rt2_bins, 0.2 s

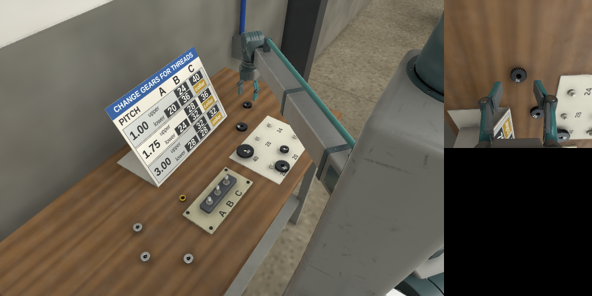R 612 700 63, 0 0 -100, 1 -100 0, 56. Camera -281 200 833, 56 39 -73, 58 -82 1

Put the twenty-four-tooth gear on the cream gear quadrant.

0 128 127 116 128 128 128 106
